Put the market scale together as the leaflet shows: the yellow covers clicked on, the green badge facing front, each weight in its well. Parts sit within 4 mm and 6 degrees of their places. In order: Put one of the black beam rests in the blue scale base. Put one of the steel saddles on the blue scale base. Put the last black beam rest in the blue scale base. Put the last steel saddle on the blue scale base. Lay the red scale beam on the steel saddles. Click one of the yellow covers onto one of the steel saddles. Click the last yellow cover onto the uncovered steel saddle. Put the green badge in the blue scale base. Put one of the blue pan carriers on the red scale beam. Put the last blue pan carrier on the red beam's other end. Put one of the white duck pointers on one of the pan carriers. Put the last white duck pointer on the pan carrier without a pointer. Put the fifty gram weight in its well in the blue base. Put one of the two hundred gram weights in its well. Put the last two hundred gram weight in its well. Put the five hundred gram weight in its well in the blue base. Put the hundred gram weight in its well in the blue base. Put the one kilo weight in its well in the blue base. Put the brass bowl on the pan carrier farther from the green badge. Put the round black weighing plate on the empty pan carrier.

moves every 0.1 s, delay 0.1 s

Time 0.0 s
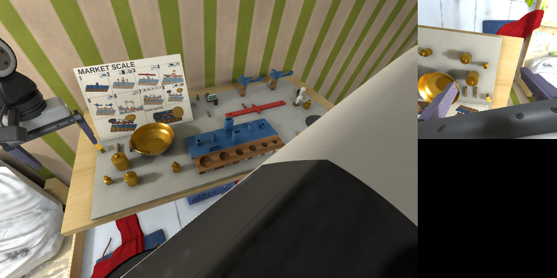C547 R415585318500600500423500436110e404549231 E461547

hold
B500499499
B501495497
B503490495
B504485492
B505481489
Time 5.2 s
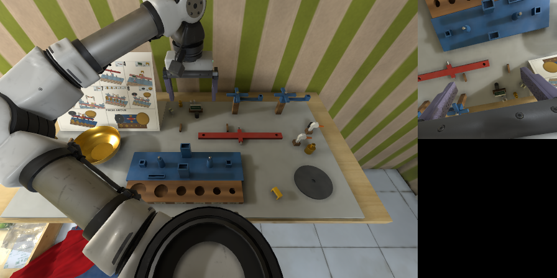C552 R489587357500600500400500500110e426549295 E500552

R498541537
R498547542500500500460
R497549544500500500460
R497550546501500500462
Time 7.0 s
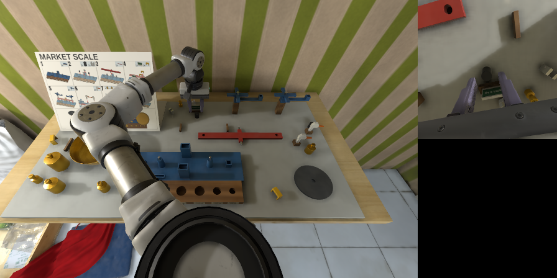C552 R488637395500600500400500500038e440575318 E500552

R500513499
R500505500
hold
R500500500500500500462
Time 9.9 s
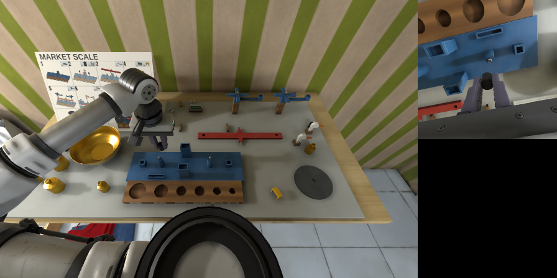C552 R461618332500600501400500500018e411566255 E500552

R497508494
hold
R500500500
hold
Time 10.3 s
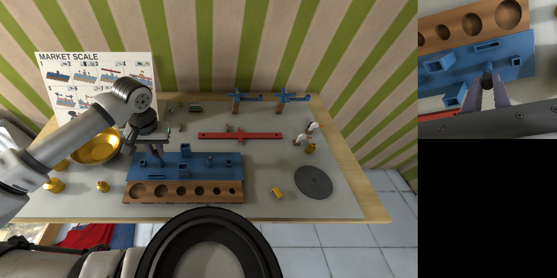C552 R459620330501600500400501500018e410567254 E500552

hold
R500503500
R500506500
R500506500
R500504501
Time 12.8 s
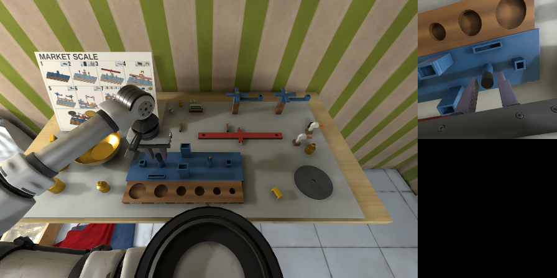C552 R459623330500600500400500499032e410568254 E500552

R503489525501489500500
R505496539502479500500
R506500548503469501500
R506502551504461502500
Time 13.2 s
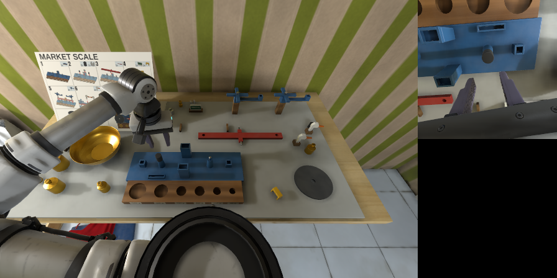C552 R461620347499600503406500466042e412565266 E500552

R505503552505456502500
R504502550505454503500
R503502547504453504500
R504502544503453505500
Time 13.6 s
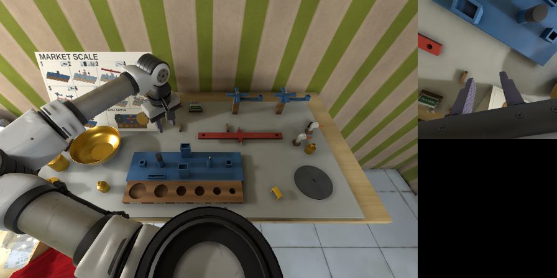C552 R463621364493600505438499422042e418561285 E500552

R504502543503453505500e522497543
R503502542502453505500
R503502542502453505500
R503503543500453506500
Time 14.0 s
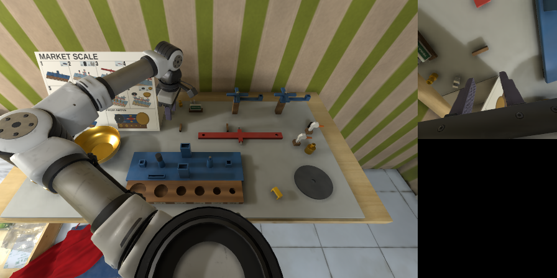C552 R464622383483599498507499400042e428560303 E500552

R504504545500453506500
R502506546499457505500
R498509543499462504500
R490512528499471503500
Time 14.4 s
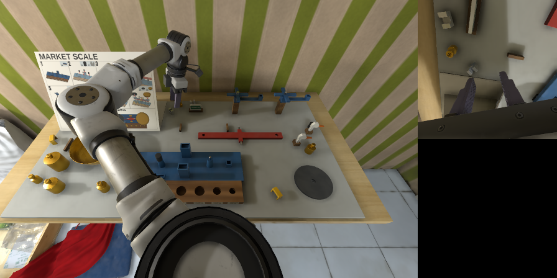C552 R465624399481597486555499417042e446562321 E500552

R483516512499479502500
R481518500499486501500
R485518497500491501500
R492512497
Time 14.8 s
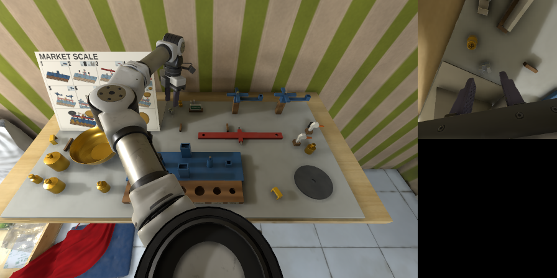C552 R459631401483597480573499432042e449567324 E500552

hold
hold
R499500500
hold
hold
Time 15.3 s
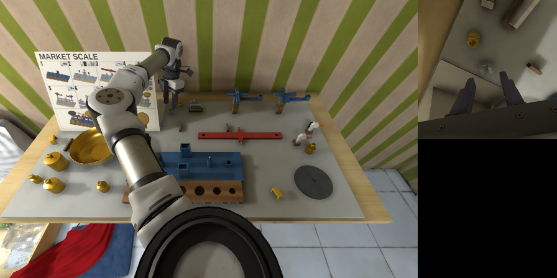C552 R458632401483597481574500432042e448567324 E500552

R500508500500501500500
R501517501500502500500
R501522501
R500520501
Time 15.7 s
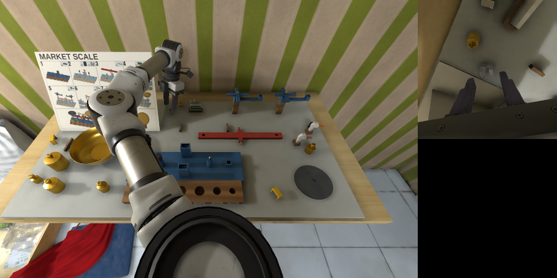C552 R458637401482597481573500431042e448570324 E500552

R500512500
hold
hold
R500500500500500500460
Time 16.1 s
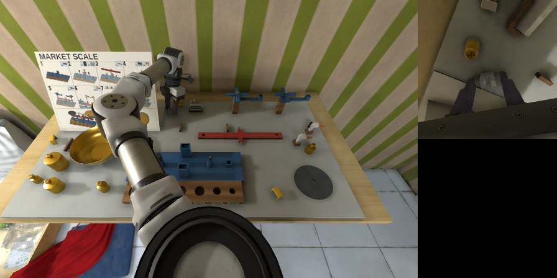C552 R458641401482597481572500431042e448572324 E500552

R500500500500501500460
R500500500500501500460
R500500500500500500462
hold
hold
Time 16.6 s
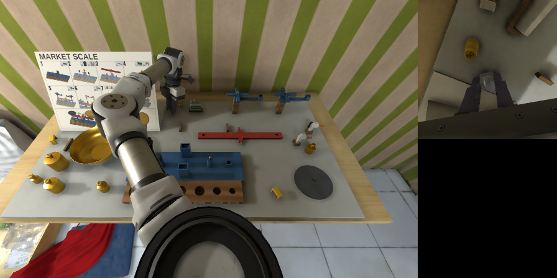C552 R458641401482597481572500431023e448572324 E500552

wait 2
R500489500
R502477500
R506467500
R511466500
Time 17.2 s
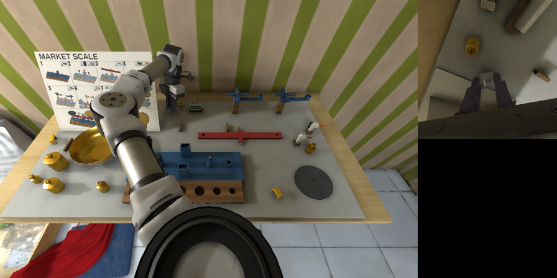C552 R458635401482597481572500431023e448568324 E500552

R520468501
R531471501
R546478501
R554485500499499500500
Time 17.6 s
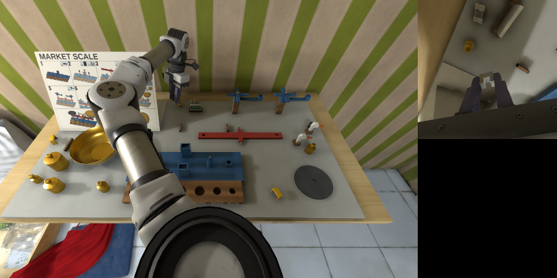C552 R468623401482597481572500431023e453562326 E500552

R554492494499496500500
R545494486500492500500
R532495472500488500500e492486492
R520495459500485500500
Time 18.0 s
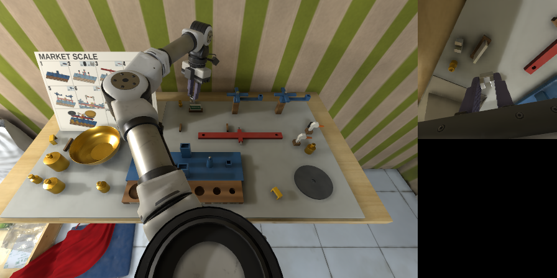C552 R489619396484596480579500438023e456559327 E500552

R508495447500481500500
R498494440499477499500
R489494436499474499500
R485494435499473499500
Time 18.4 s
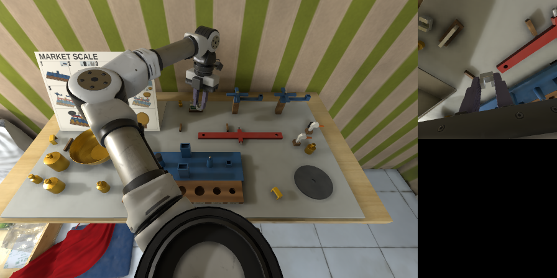C552 R490617376489597476591500459023e441553315 E500552

R483494435499475499500
R482495437499478499500
R484496444499483500500e468498452
R487498453499488500500e475502459
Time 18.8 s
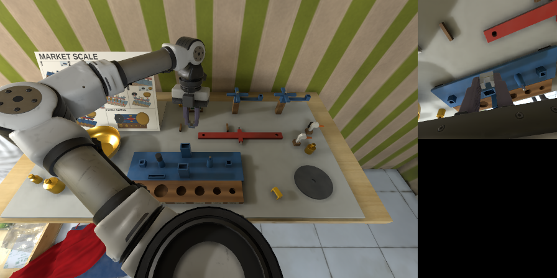C552 R484615351498597475600500491023e426550295 E500552

R490504469499493500500
R494510483
R498509493499499500500
hold
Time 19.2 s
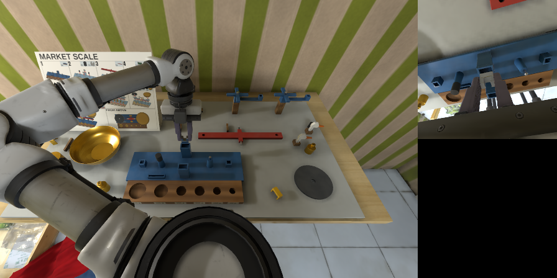C552 R481616340500597474600500500023e421551287 E500552

hold
hold
hold
R499504501
R498507500
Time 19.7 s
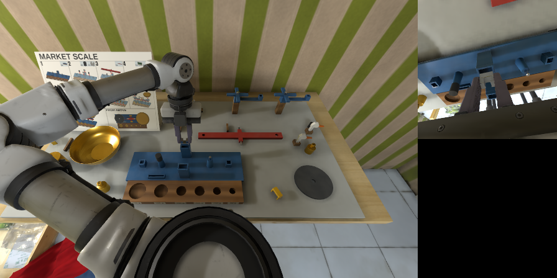C552 R481617340500596474600500500023e421551287 E500552

R499507500
R500504500
R500503500
R500504500
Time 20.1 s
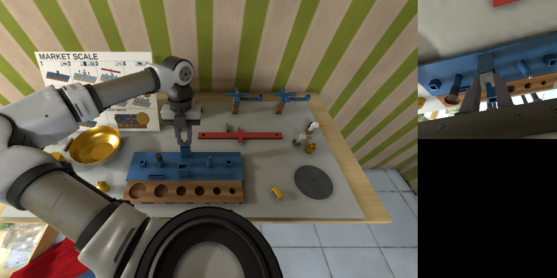C552 R480619340500596474600500500023e421552287 E500552

R500506500
R500506500
R500504500
hold
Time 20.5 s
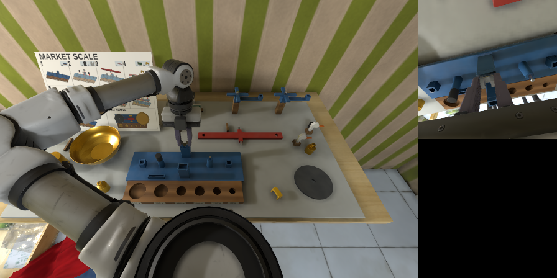C552 R480621340500596474600500500023e421553288 E500552

R500501500
hold
hold
R500501500500500500510
R500501500500500500507
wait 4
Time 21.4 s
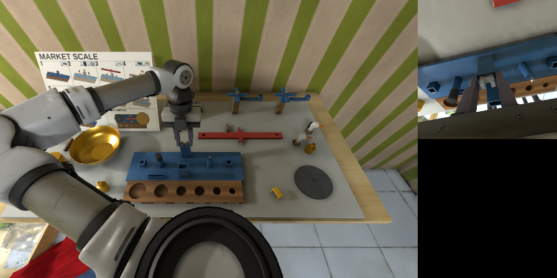C552 R480622340500596474600500500030e421553288 E500552

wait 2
R500491500
R502481500500500500508
R508476502501500500500
R517478505
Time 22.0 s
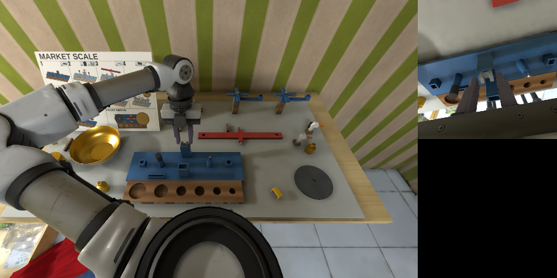C552 R482615340500597474600500500038e422550288 E500552

R532483510501500500500
R547489514502500500500
R558495518503500500500
R562500519503500500500
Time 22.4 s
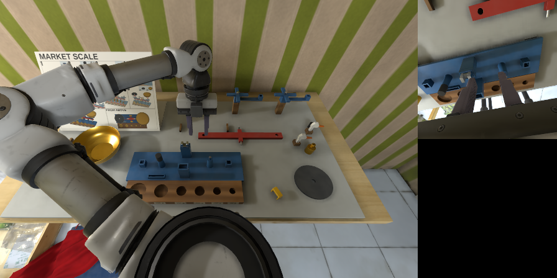C552 R498611345500597477600500500038e430547300 E500552

R564504519503500499500
R564506519504500499500
R565507520504500500500
R565507520505500500500e548505539
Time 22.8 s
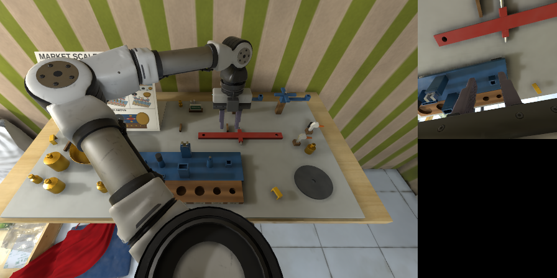C552 R524613353500598481600500500038e447546317 E500552

R565507520505500500500
R564508520505499499500
R564507520505499499500
R564508520506500499500
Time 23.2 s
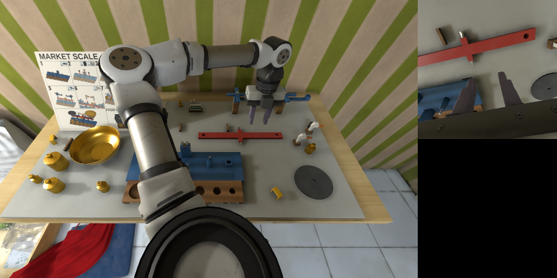C552 R550616361500599487600500500038e468549331 E500552

R564507520506500500500
R564507520505500500500
R564507520505500500500
R564508521505500499500
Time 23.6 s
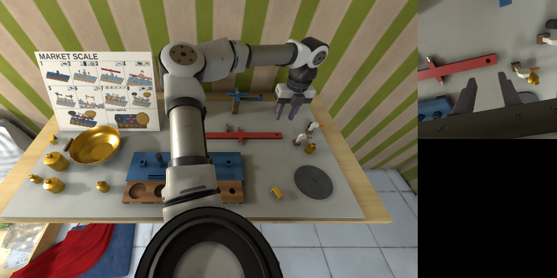C552 R576618368499600493600501500038e493552337 E500552

R564510521504500499500
R562512520504500499500
R556517517503500500500
R547521515503500500500
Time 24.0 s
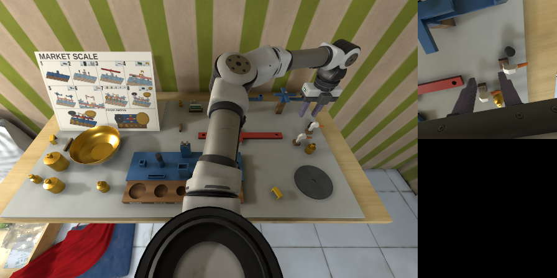C552 R601623376500600497600500500038e519558337 E500552

R532525511
R517525507502500500500
R505517505
R501507502
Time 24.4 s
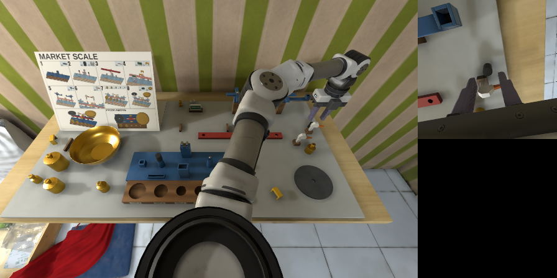C552 R610632378499600499600501500038e531565335 E500552

hold
hold
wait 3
R499500501
hold
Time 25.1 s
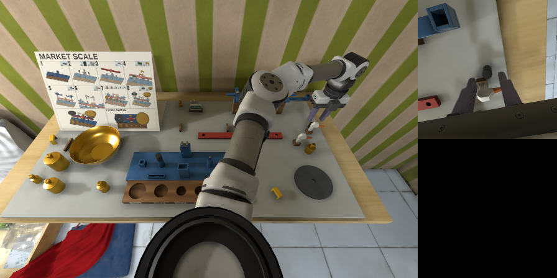C552 R610632379499600500600501500038e531565335 E500552

hold
hold
R500510499
R500519499
R500525500
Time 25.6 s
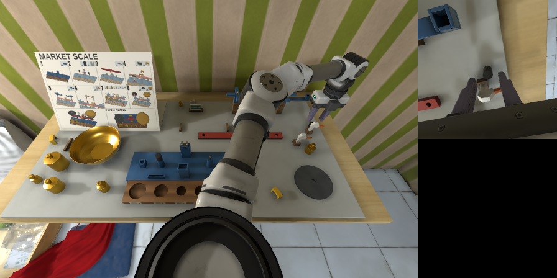C552 R609635379499600500600501500038e531567335 E500552

R500521500
R500513500
hold
R500501500
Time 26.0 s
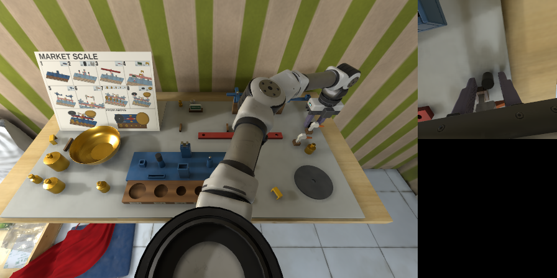C552 R609642379499600500600501500038e531570335 E500552

R500500500500500500462
hold
hold
hold
hold
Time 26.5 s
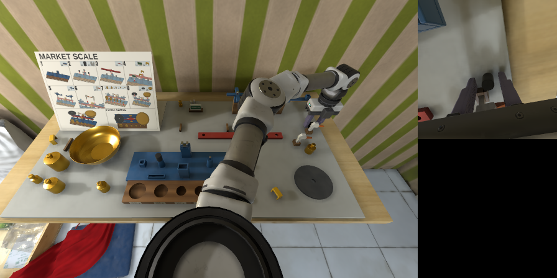C552 R609642379499600500600501500030e531570335 E500552

hold
hold
hold
R499488500
R499475499
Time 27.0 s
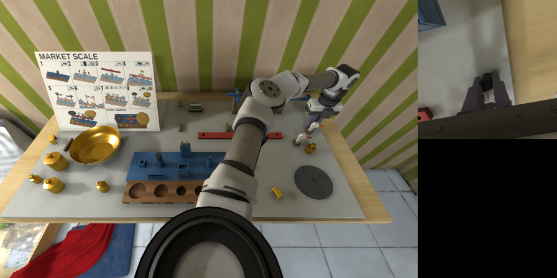C552 R609642379499600500600501500019e531569335 E500552

R498464499
R495461497
R491458496
R486456493
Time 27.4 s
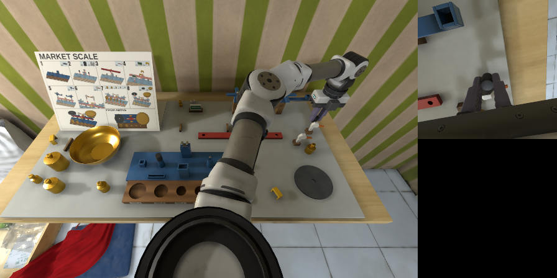C552 R607625378499600500600501500019e528561335 E500552

R479455490
R471457487
R462462483
R455469480
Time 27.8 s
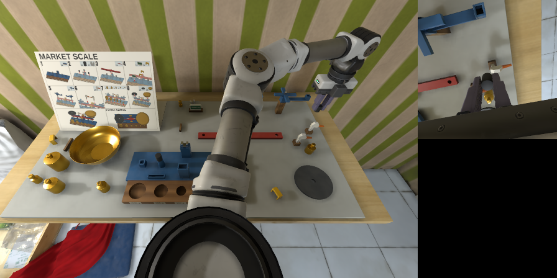C552 R597608373500600500600500500019e514549336 E500552

R448476476
R441483473e434491497
R437491471e430501495
R435498471
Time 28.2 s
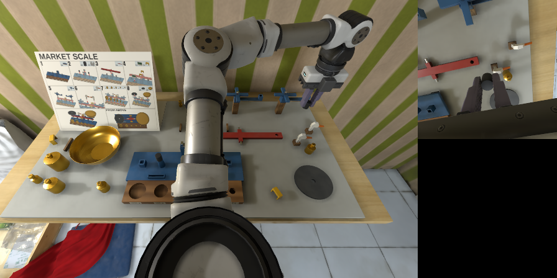C552 R577601364500600500600500500019e488544334 E500552

R435503471
R435506470
R435508470
R435509471
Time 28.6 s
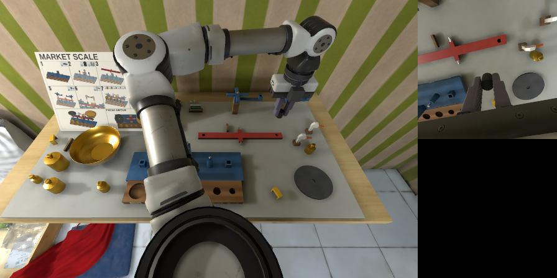C552 R548602351500600500600500500019e461543325 E500552

R435509471
R435510470
R435512470e443513452
R437515471e446517448
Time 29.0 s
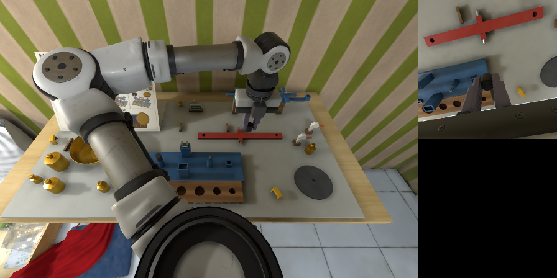C552 R523606339500600500600500500019e437546308 E500552

R442521474e453520448
R450526477
R467529485
R484528493
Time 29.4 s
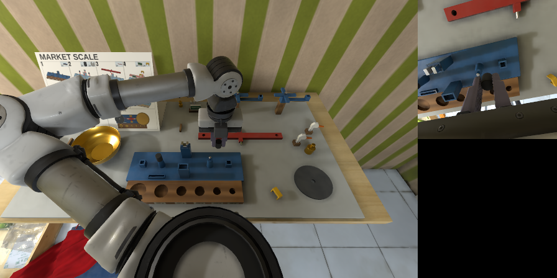C552 R504614331501600500600499500019e422553290 E500552

R495519498
hold
hold
hold
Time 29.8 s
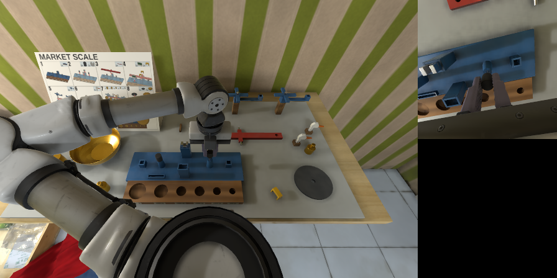C552 R502620330500600499600500500019e421556289 E500552

R500503501
R500506501501500500500
R500506500
R500504500
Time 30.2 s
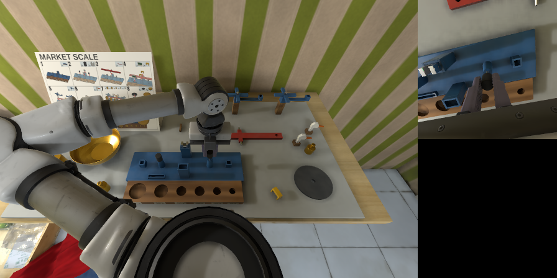C552 R502622330500600500600500500019e421556289 E500552

R500504500
R500505500
R500506500
R500507500
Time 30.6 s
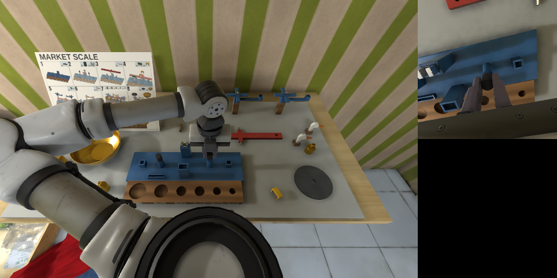C552 R502623330500600500600500500019e421557289 E500552

R500508500
R500508500
hold
hold
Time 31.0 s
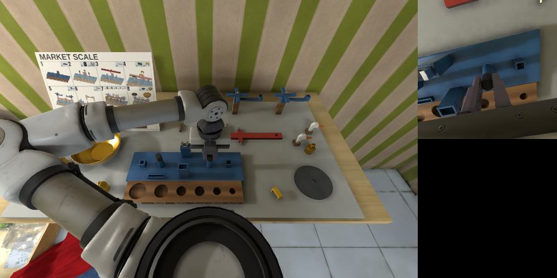C552 R502626330500600500600500500019e421558290 E500552

R500501500
hold
hold
R500501500500500500513
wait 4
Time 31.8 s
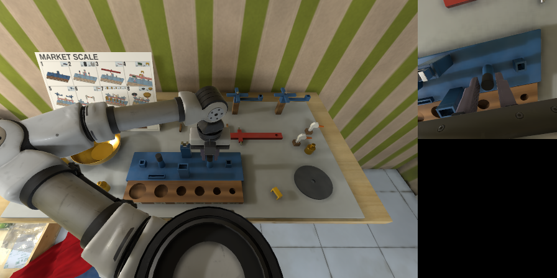C552 R502626330500600500600500500032e421558290 E500552

hold
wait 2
R500490500
R500480502
R497478511500502500500
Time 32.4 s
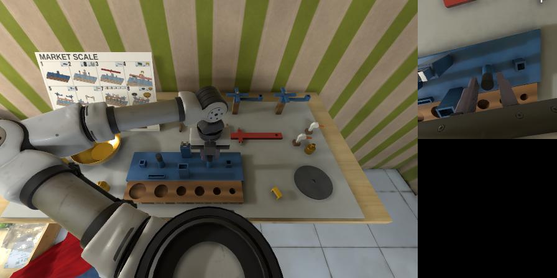C552 R502624330500600500600500500032e421556289 E500552

R494483523500506500500
R490492540500512500500
R487500554500518500500
R485507562500524500500
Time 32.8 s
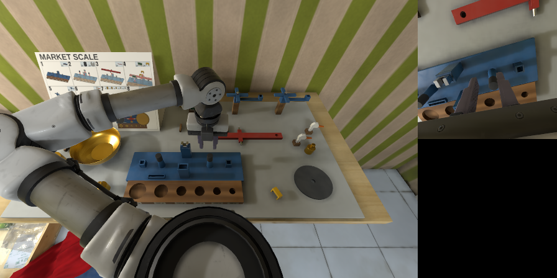C552 R499618341500600500599500489032e423557293 E500552

R485510565500528500500
R484512566500531500500
R484512567501533501500
R484512567501534501500
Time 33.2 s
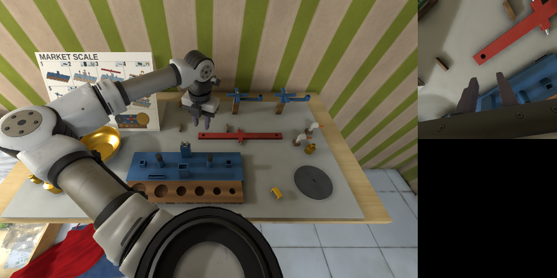C552 R492623370501600499584499446032e429563305 E500552

R484512566501534500500
R484512566501532500500
R484512566501529500500
R486511563501524501500
